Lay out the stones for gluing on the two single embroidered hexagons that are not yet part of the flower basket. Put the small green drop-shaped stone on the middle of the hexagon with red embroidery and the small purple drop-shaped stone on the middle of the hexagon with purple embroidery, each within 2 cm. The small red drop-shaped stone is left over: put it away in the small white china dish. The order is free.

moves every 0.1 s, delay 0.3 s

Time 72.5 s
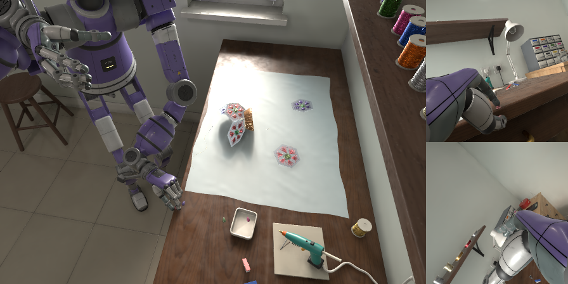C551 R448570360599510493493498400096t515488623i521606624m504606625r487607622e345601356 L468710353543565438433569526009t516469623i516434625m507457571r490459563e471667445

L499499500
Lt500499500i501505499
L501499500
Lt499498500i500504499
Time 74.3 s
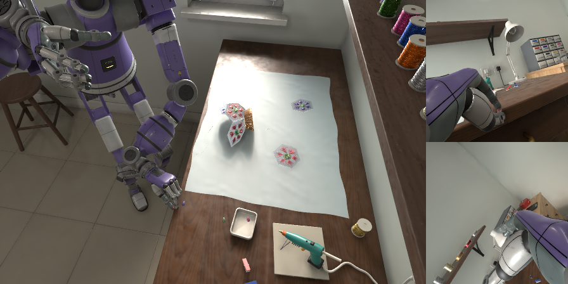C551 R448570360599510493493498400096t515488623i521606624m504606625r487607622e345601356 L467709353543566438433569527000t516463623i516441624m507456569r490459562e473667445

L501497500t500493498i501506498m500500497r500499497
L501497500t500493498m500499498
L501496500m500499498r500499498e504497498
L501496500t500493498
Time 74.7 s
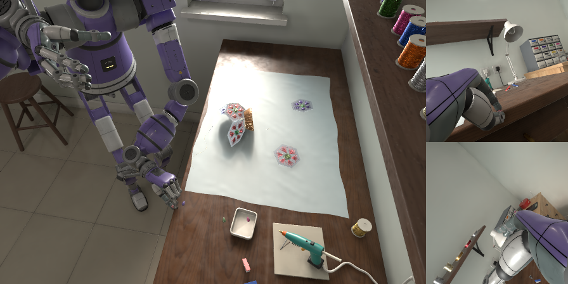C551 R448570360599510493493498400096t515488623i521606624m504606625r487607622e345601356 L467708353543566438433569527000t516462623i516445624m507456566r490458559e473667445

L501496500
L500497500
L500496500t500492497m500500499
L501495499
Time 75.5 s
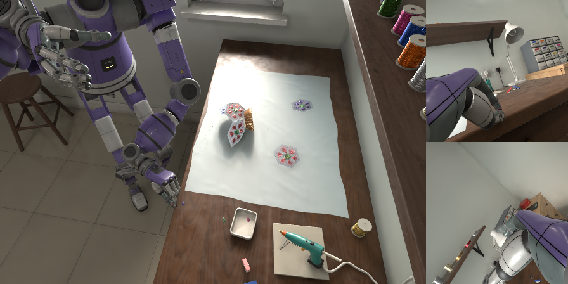C551 R448570360599510493493498400096t515488623i521606624m504606625r487607622e345601356 L468705353543566438433569527000t516459622i517446624m507455563r490457556e475666445

L518496493t500499500i500502499
L520497492t500498499m499500502
L521497492t500497499r500500501
L514499495
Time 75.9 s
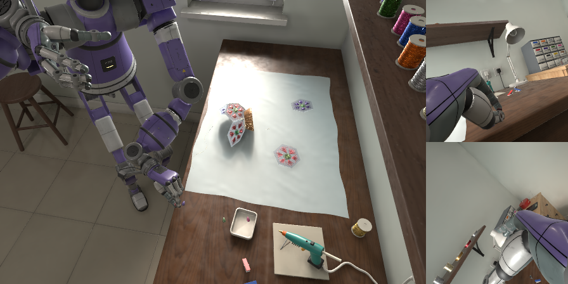C551 R448570360599510493493498400096t515488623i521606624m504606625r487607622e345601356 L471703352543566438433569527000t515461623i516445625m507456564r490458557e477665445

L506500498t500498500i500502500m500500501
hold
hold
L507496498501501502500e509495499
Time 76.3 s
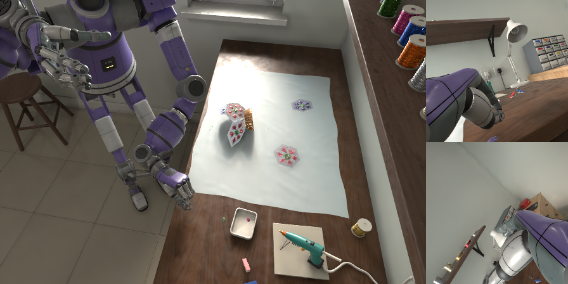C551 R448570360599510493493498400096t515488623i521606624m504606625r487607622e345601356 L479702349543566438433569527000t515460623i516445624m506456566r490458559e481663445

L515493496502501504500t501497499i501503499e517492501
L525489493503502507500e524489504
L530488492504503511500i500503499e527486506
L536485490506503514500i500503499
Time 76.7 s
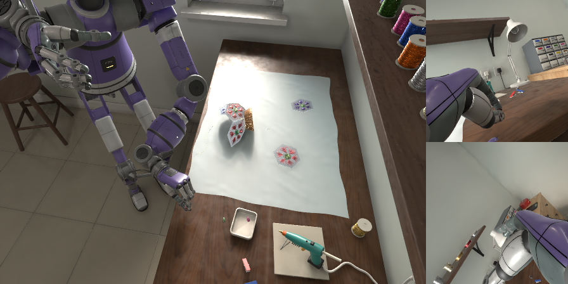C551 R448570360599510493493498400096t515488623i521606624m504606625r487607622e345601356 L481701348541567438432568528000t515460623i516445625m506456567r490458559e484661445

L538486490507504516500
L538488489507504516500t500496499
L537489489507504516500t501495499i501505499m500500499
L537492489507504517500t501494498i501506498m500500498r500500499e523477501
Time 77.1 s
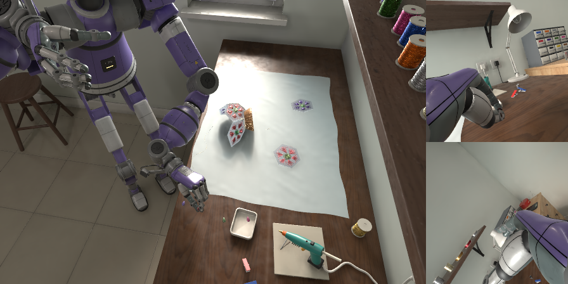C551 R448570360599510493493498400096t515488623i521606624m504606625r487607622e345601356 L493696345528577442423554535000t516460623i516445625m506456567r490458559e495655447

L538494490507504517500t501493498i501507498m500500497r500499498e520476499
L541500489507504516500t501492497i501508497e514477495
L541506489506504516500m500499498r500499498e508479490
L534513491505503513500t501491497i502509497
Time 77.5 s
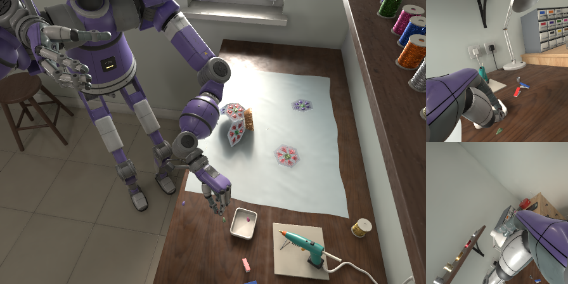C551 R448570360599510493493498400096t515488623i521606624m504606625r487607622e345602356 L505693341508585448416534543000t516459623i517446625m506456566r490458559e502649448

L525517493503502509500
L514519496
L507518498
L503515500t500493497i500507497
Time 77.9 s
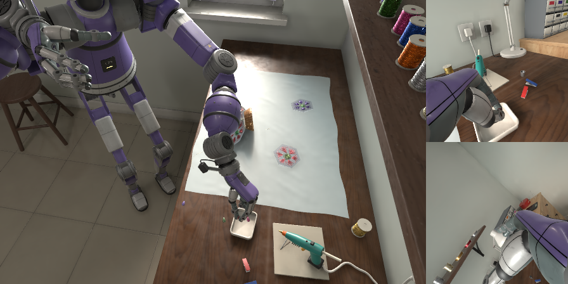C551 R448570360599510493493498400096t515488623i521606624m504606625r487607622e345601356 L522696337485589457414510550000t516459623i517446625m506455563r490457556e505640443

L501510500t500496499i500504499
L501507500t500497499i500502499m500501501r500501501
L500504500t500498499
Lt500499500i500501500m500500501
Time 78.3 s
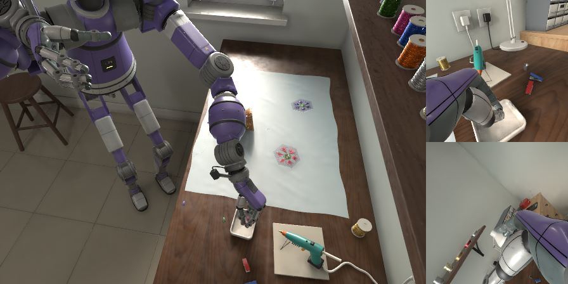C551 R448570360599510493493498400096t515488623i521606624m504606625r487607622e345601356 L525703336483589457414508550000t516459623i517446625m506455563r490457556e502642441

Lt500500499i500501500m500499499r500499499
L500500500t500501500i500499500
Lt500502500i500499500
Lt500502500i499497499
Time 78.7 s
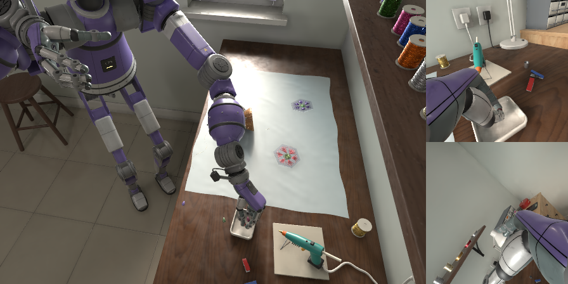C551 R448570360599510493493498400096t515488623i521606624m504606625r487607622e345601356 L525704336483589457414508550000t515460624i516445626m506455564r490458557e502642441

Lt500503500
Li499497500m500501503r500501503
Lt500503501i500497501m500501504r500501505
L499500500m500501507r500501505
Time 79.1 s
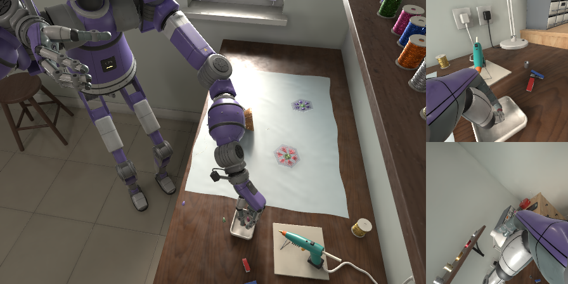C551 R448570360599510493493498400096t515488623i521606624m504606625r487607622e345602356 L525704336483589457414508550000t515462623i516444625m506454563r490456556e502642441

Lt500502500m500499504r500501505
L499500501t500501500i500499500m500499504r500501504
L499499502t500501500i499499500m500500502r500502504
L498498501m500500502
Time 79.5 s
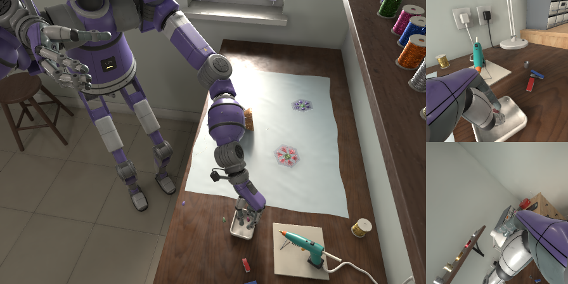C551 R448570360599510493493498400096t515488623i521606624m504606625r487607622e345602356 L525704336483589457414508550002t515465624i516440625m506456567r490458560e502642441

L498497501t500503500i499498500m500500502r500501502
L499495500m500500502
L500493501
L500494500i500499500m500501501
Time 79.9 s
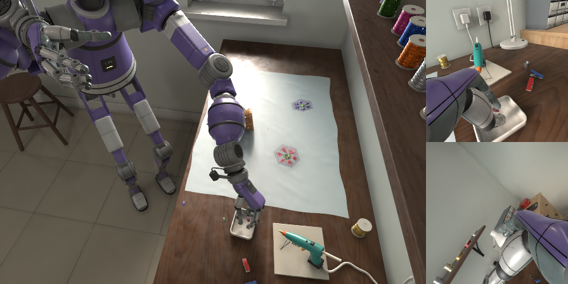C551 R448570360599510493493498400096t515488623i521606624m504606625r487607622e345602356 L524704336483589457414508550004t515467624i515439626m506455572r490460565e503642442

hold
Lm500501501
hold
L500499500t500503500i500497500
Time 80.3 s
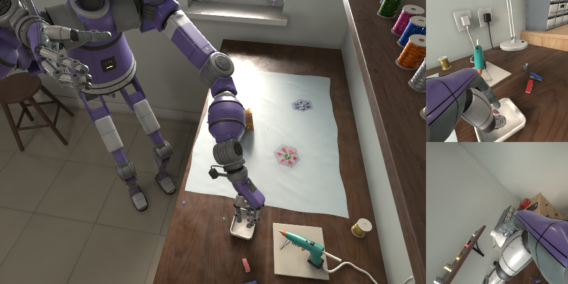C551 R448570360599510493493498400096t515488623i521606624m504606625r487607622e345602356 L524701336483589457414508550007t515469624i515438625m507456574r490460566e503642442

L500493500t500504500i500496500
L500485500t500503500
L500475500t500507500i499493500
L500471500t500502500i499497500e512485504
L501471500t500507500i499493500e511485503
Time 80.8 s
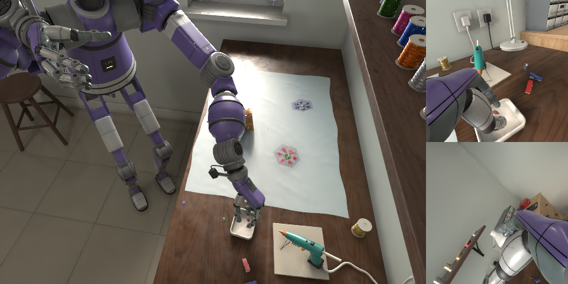C551 R448570360599510493493498400096t515488623i521606624m504606625r487607622e345602356 L524699336483589457414508550011t515472624i516435625m507456574r490460566e505641443

L500477500t500506500i500494500
L500487500501500501500
hold
L500500500
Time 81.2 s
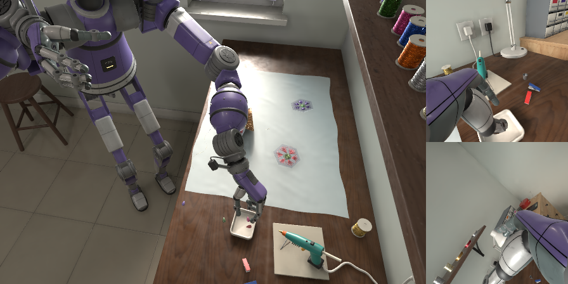C551 R448570360599510493493498400096t515488623i521606624m504606625r487607622e345601356 L524690336484589457414508550018t515476624i515430625m507456574r490460566e508636444

hold
L498500500t500502500i500498500
L492501504499499498500t500503500
L482502508498498495500i500498500
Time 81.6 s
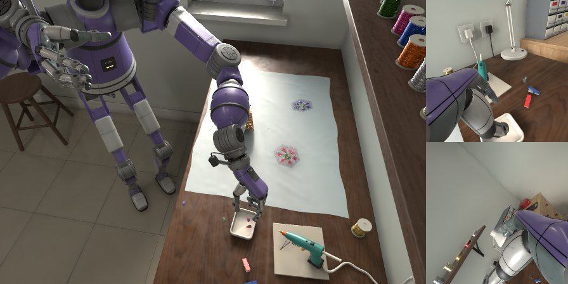C551 R448570360599510493493498400096t515488623i521606624m504606625r487607622e345601356 L524686336483589458414507550026t515481624i515425626m507456574r490460566e509635444

L471503512498497492500
L463503514497495490500
L456505516496494487500e491520505
L454506517495493484500e486521500
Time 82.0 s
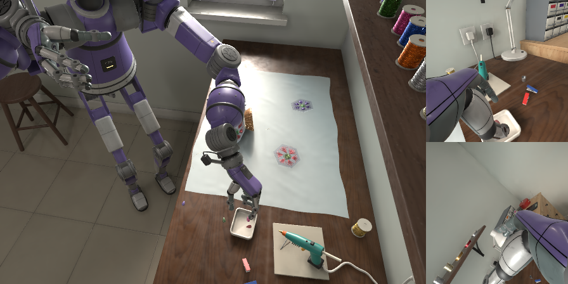C551 R448570360599510493493498400096t515488623i521606624m504606625r487607622e345601356 L517687339490589456413514548029t514484624i515423626m507456574r490460566e509638447

L454506517494492483500e480523495
L455506516494492483500e474523492
L456507515494492483500e470522488
L454509515494492483500e466522486
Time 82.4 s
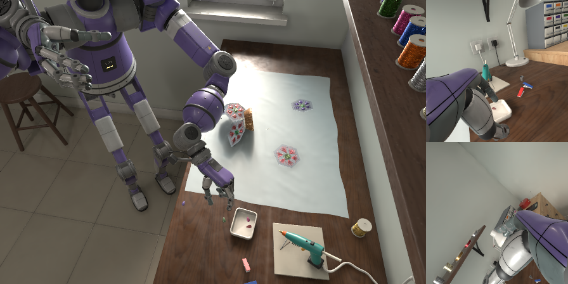C551 R448570360599510493493498400096t515488623i521606624m504606625r487607622e345602356 L500688346512585449414535537030t514484624i515423625m507456574r490460566e504647448

L453512516495492483500e461522485
L454514516495492484500e457521485
L459520514496493486500e456519488
L467526511497494489500e459517492
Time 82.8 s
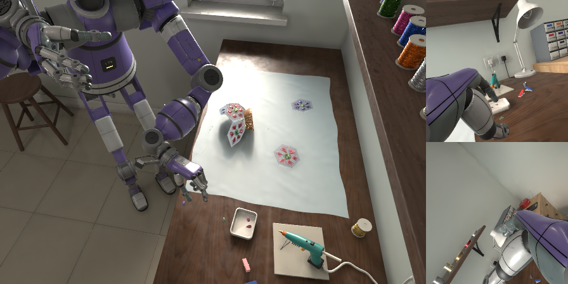C551 R448570360599510493493498400096t515488623i521606624m504606625r487607622e345602356 L483691352537575445421557524030t514484624i515423625m507456574r490460566e491656444

L480528506498497494500e469512497
L491527503
L499523501
L501518500
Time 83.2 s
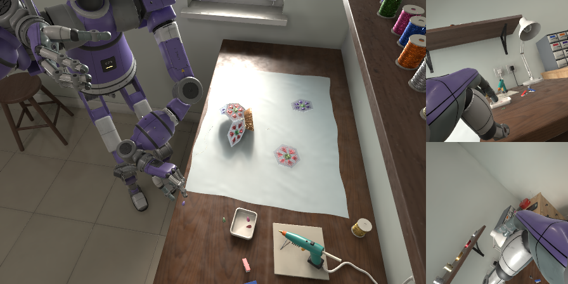C551 R448570360599510493493498400096t515488623i521606624m504606625r487607622e346602355 L470700357553565445430569515030t514484624i515423625m507456574r490460566e475663440

L501512500
L501507500
L501504500
hold
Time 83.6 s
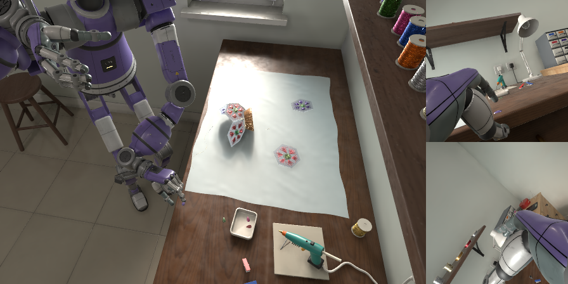C551 R448570360599510493493498400096t515488623i521606624m504606625r487607622e345602356 L470708357553565445430569515030t514484624i515423625m507456574r490460566e470665441

hold
hold
L501501500t500497500i500503500
L501503500t501492499i501508499m500500498r500500498
L501505500t500497500i500503500m499500500r500499500
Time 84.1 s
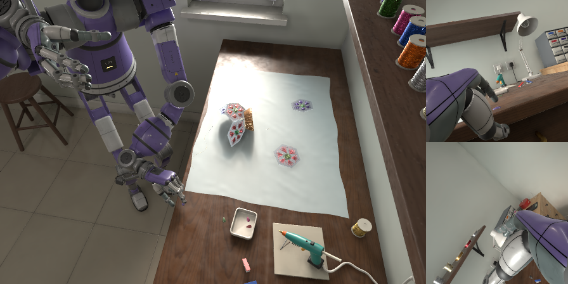C551 R448570360599510493493498400096t515488623i521606624m504606625r487607622e345602356 L470709357552565445430569515030t514484624i515423625m507456574r490460566e470665441

L499505500t500501500i500498500r500500501
L499504501t500503501m500500501r500500501e494504503
L499503501e494505504
L499502501
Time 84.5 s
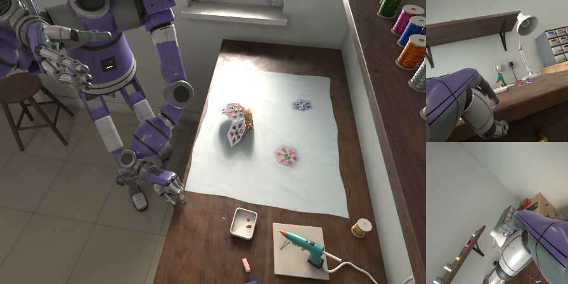C551 R448570360599510493493498400096t515488623i521606624m504606625r487607622e345602356 L470711357552565445430569515024t515480624i515426625m506456574r490459566e469666441

Lt500498500i500501500
L499500500t500493499i500506499m500500499r500500499
L499499500t501492499i501508499m500500498r500500498
L498499500i501508499m500500497r500500497
